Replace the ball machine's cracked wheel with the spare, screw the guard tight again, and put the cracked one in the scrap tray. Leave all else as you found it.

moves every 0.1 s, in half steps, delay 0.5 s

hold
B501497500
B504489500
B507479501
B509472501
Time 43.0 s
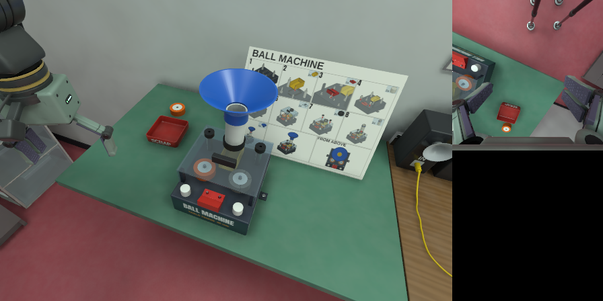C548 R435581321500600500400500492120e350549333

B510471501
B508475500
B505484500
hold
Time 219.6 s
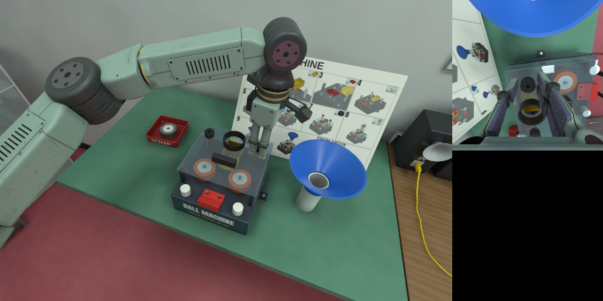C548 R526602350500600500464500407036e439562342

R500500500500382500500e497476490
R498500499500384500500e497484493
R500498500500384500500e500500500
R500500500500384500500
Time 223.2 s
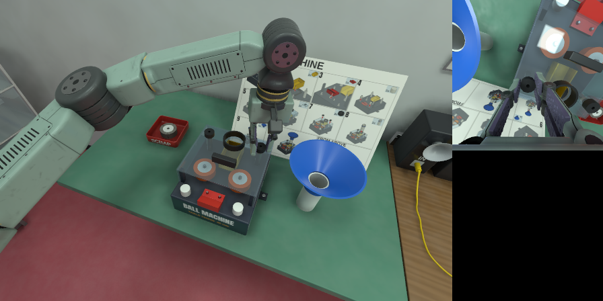C548 R526602350500600500400500509026e440567344

hold
hold
R501500498500492500500
R501500498500452500500
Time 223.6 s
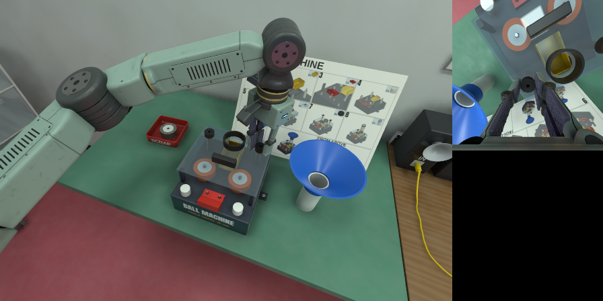C548 R526602350500600500444500583026e440568344

R500500500500408500500
R500498500502384501500
R500498500500382500500
R500500500500382500500
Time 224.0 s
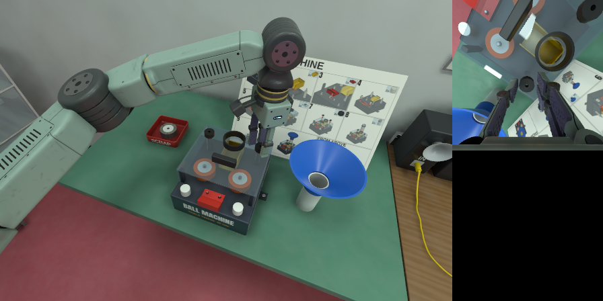C548 R526602351500600499470500596036e440568344

R500502500500380500500
R500500500500382500500
R500500500500382500500
R500500500500380500500
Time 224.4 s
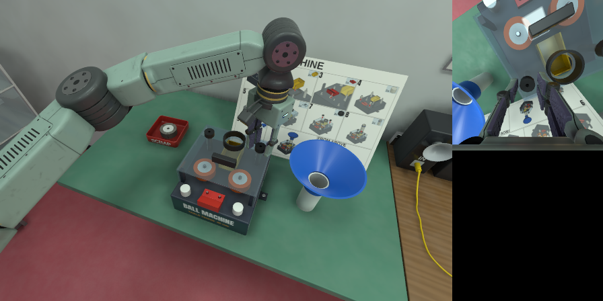C548 R526602351500600500424500565036e440567343

R500500500500380500500
R500500500500380500500
R498498499500380500500
R499500502500382500500
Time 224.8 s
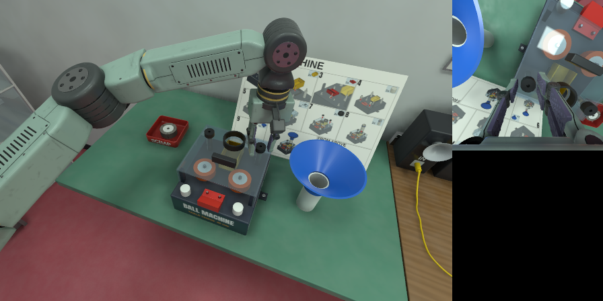C548 R526602350500600500402500482036e439565343

R500500500500380500500
R500500500500382500500
R500500500500382500500
R499500502500382500500
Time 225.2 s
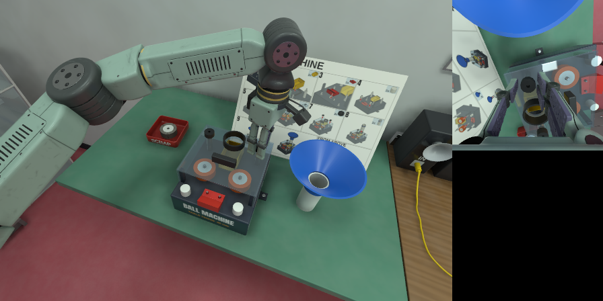C548 R526602350500600500452500412036e439562342

R500498500500382500500
R500500500500382500500
R500500500500380500500e500492497
R500500500500380500500
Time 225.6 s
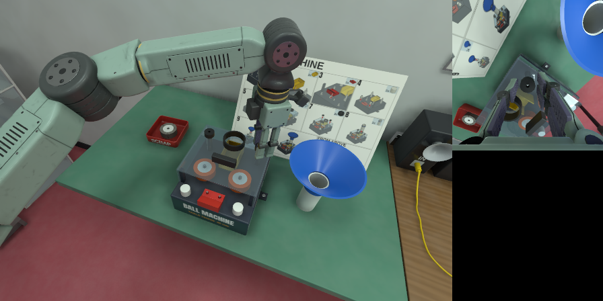C548 R526602350500600500537500407036e438559341

R500500500500382500500
R500500500500382500500e502504501
R500498500500388500464
R500502500500430500500
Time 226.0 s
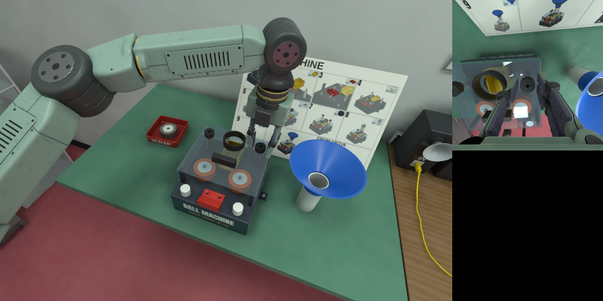C548 R526602350500600500595500469036e437556340

R500500500500474500500
R500500500
hold
hold
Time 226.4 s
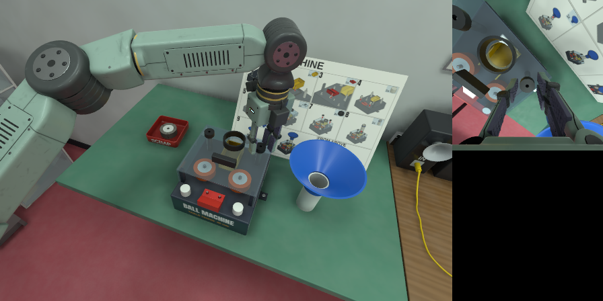C548 R526602350500600500578500562036e437555340

hold
hold
R502500501500508500500
R502500501500548500500
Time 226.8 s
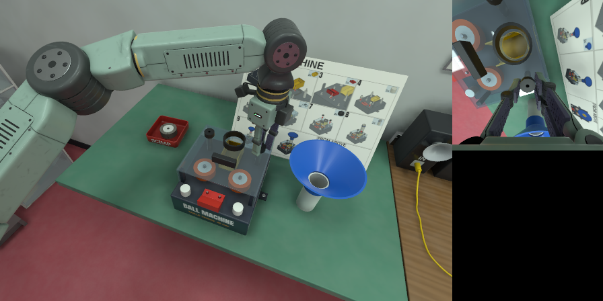C548 R526602350500600500563500578026e437555340

R500500500500590500500
R500500500500612500500
R500500500500618500500
R502500501500618500500
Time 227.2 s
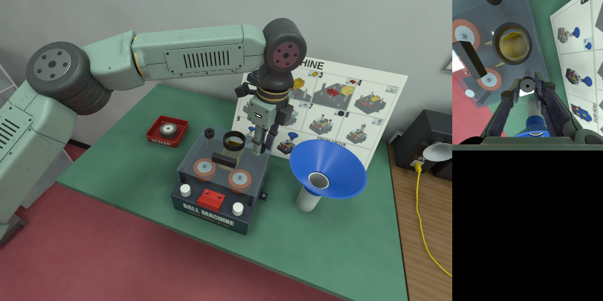C548 R526602350500600500563500578025e437555340

R502500501500614500500
R502500501500616500500
R502500501500616500500
R500500500500616500500
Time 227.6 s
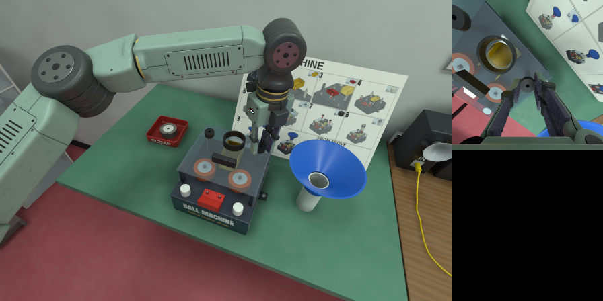C548 R526602350500600500594500534025e437557341

R502500501500614500500
R502500501500612500500
R502500501500616500500
R502500501500618500500
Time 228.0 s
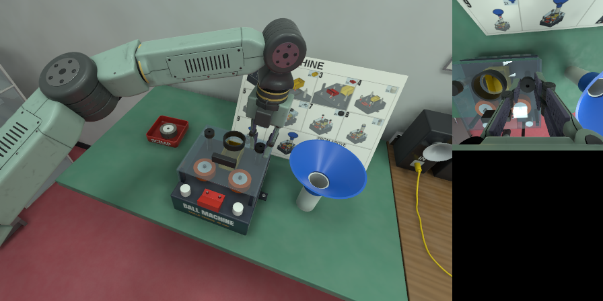C548 R526603350500600500587500450025e438560342

R502500501500616500500
R502500501500614500500
R502500501500614500500
R502498501500614500500
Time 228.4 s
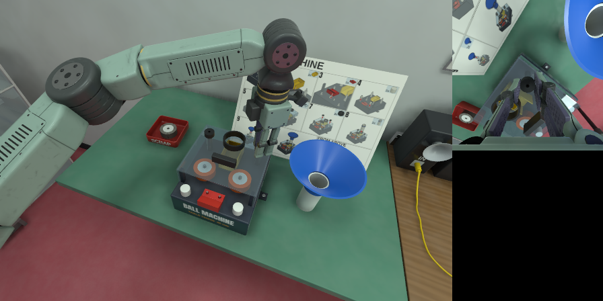C548 R526603350500600500521500402025e439563343

R502498501500614500500
R502498501500616500500
R502498501500614500500
R502498501500618500500e501494498
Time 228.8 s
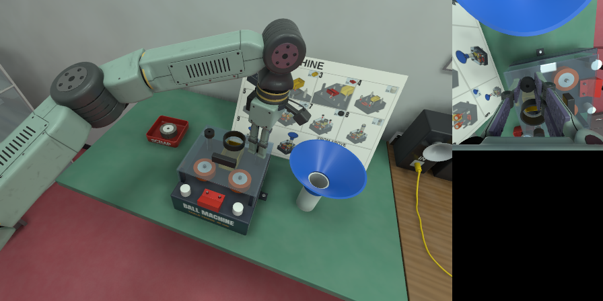C548 R526603350500600500439500421025e439565343

R502498501500610500500
R502498501500592500500
R502498501500568500500
R502498501500558500500
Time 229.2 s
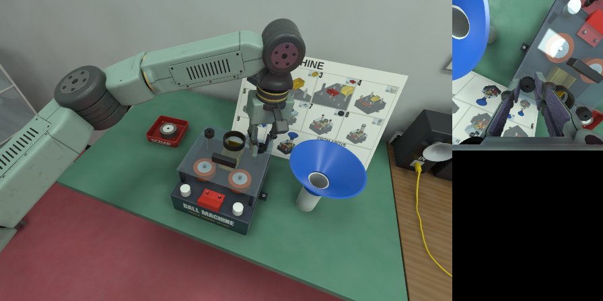C548 R526603350500600500400500493025e439567344

R502498501500552500500
R502498501500534500500
hold
hold
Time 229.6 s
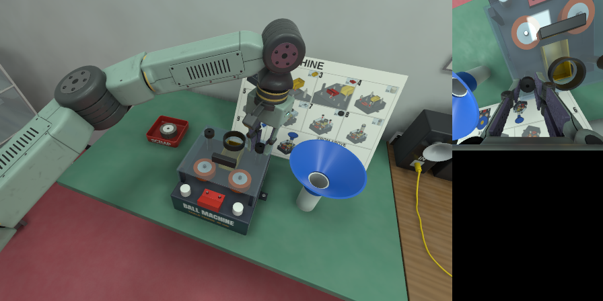C548 R526603350500600500424500566025e439567344

R500500500500500500500
hold
hold
hold
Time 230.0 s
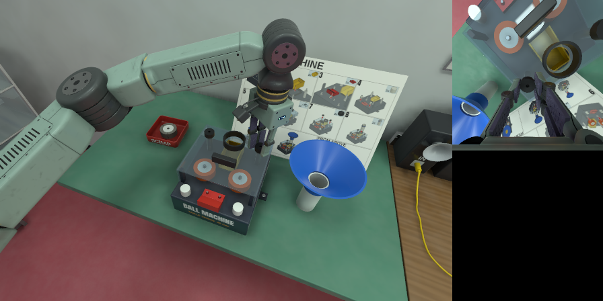C548 R526603350500600500450500587025e440568344

R500500500500500500511
hold
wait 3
R500486500500502500500
R500468500501502498540
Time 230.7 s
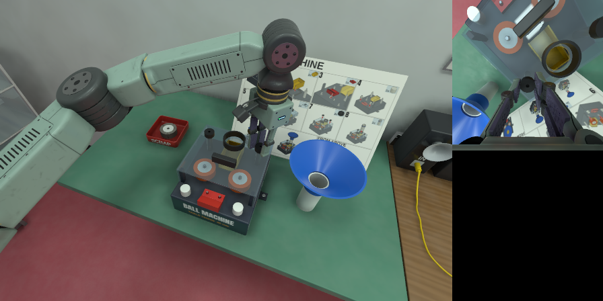C548 R526603350500600500451500587026e440568344

R500450490509496494540
R497442476520488490540
R496444450530482485540
R495454428534478480537
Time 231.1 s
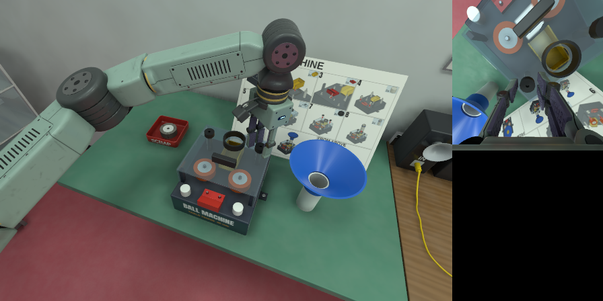C548 R526603350500600500451500587036e440568344

R501470412536478477500
R507488407536478474500
R516508406534478473500e516470474
R524522411533478472500e543500477
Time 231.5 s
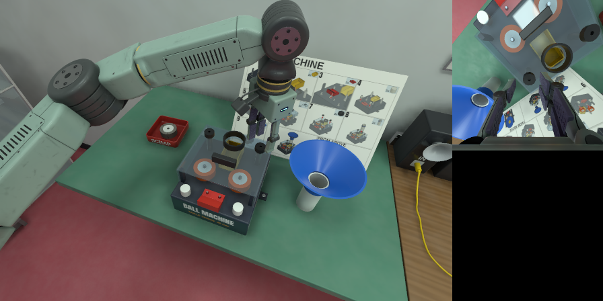C548 R526593348504600507448496585048e438562343

R534536418532480469500e561514473
R543550430533480467500e570512461
R550560447532482466500e571512455
R557566462530484465500e574520452
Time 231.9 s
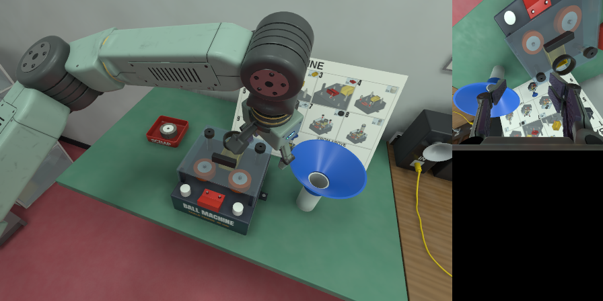C548 R526587330517592535433484573083e434552340

R558570480530486465500e571532455
R557568492527488465500
R544552500520492472500
R528532503513496482500
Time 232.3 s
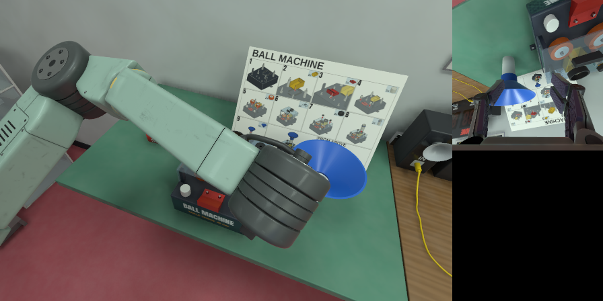C548 R533594313528575560419485557085e445552333

R513518502507498490500
R506508502
R503504502
R500502503500500500500
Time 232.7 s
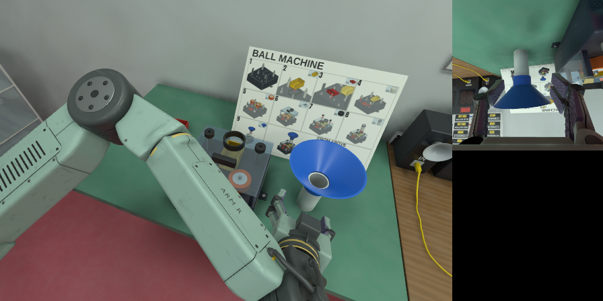C548 R545608308537551578411495545085e460559324

hold
hold
hold
R507508515
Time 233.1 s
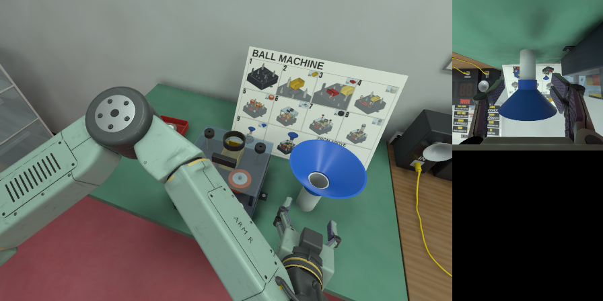C548 R549613308539543582410500543085e465562321

R513516527
R517522539
R520524541
R521522542
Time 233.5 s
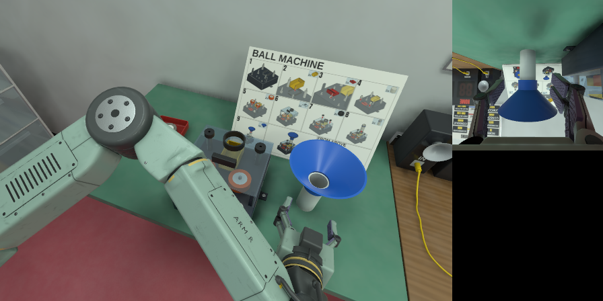C548 R549613308539542582410500543085e465562321

R520524541
R520522544
R520522541
R518520540
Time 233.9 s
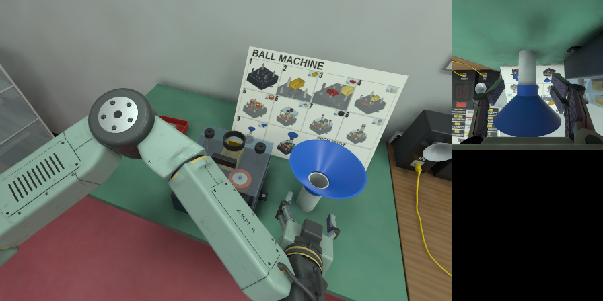C548 R553617316539542582410500543085e464565323

R516518533
R511512525
R508508516
hold
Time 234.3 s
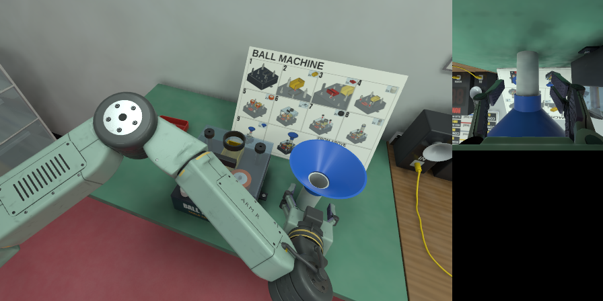C548 R556621324539542582410500543085e464567324

hold
R500500500500500500460
R499500502500500500460
R500500500500500500460
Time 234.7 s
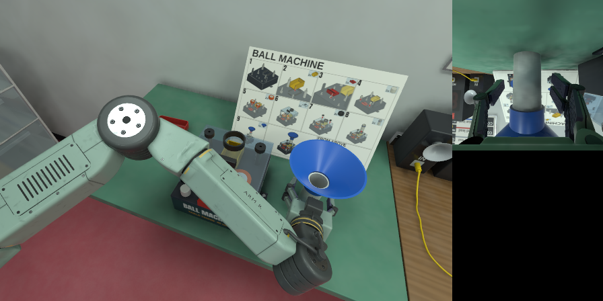C548 R559625330539543582410500543085e463570326

R500498500500500500460
R500500500500500500460
R500500500500500500460
R500500500500500500460
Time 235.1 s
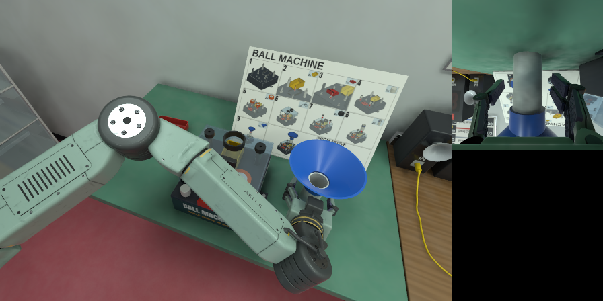C548 R560625331539543582410500543084e463570326

R500500500500500500460
R500500500500500500490
R500500500500500500490
R500500500500500500490
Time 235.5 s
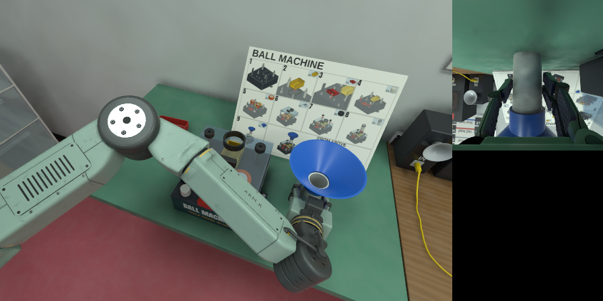C548 R560625331539543582410500543052e463570326

hold
hold
hold
hold
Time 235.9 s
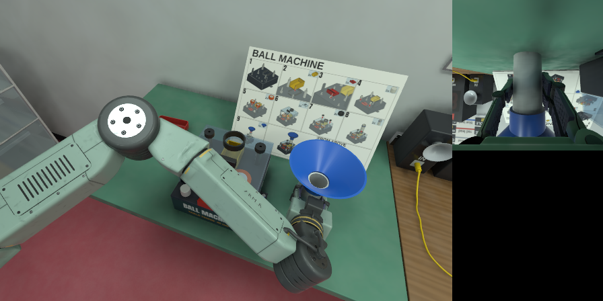C548 R560625331539543582410500543047e463570326

R500480500
R496458502
R483430507
R470414515
R458404521e449462530
R448406524e442476540
R438410532e434482544
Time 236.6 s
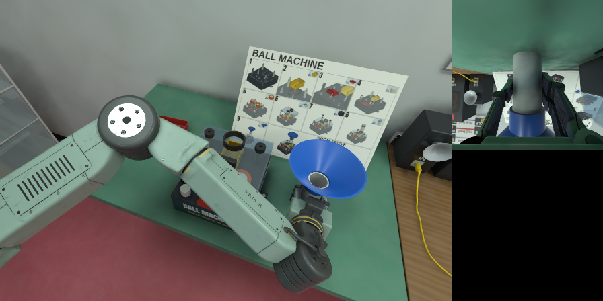C548 R560624331539543582410500543047e463569326

R433418536e431484542
R424430541e424486541
R416440546e417500547
R408458550e407506547
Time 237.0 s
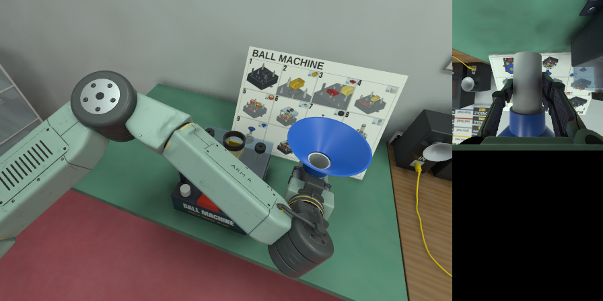C548 R554607333540543581410500544047e455560330

R406482553e403502539
R407502554e400504534
R417514547e410510527
R438516535
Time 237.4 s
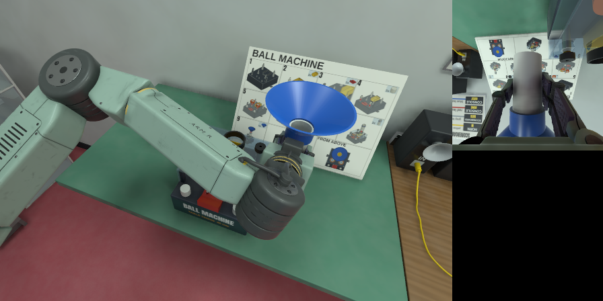C548 R539589340540543581410500544047e439556339

R462512522500498500500
R482506512
R491504506
hold
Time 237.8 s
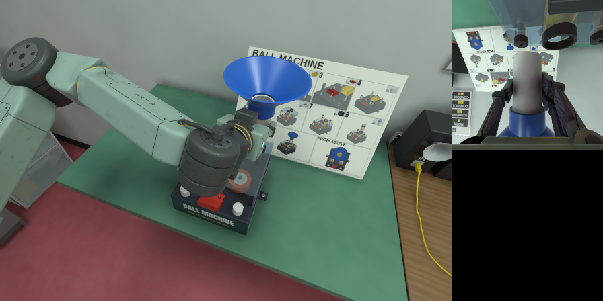C548 R520584351540542581410500544047e418557348

hold
hold
hold
hold
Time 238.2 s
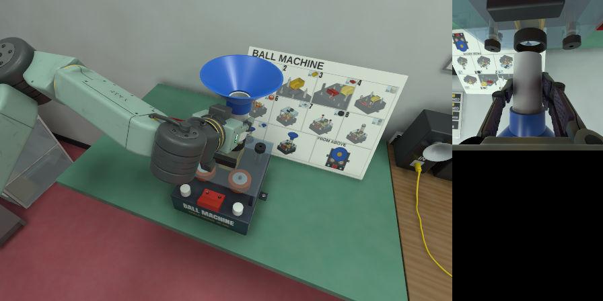C548 R510587356539542582410500543047e408558351

R498502499
R497506498
R498510499
R500510500
R500510500
R498510499
R500510500
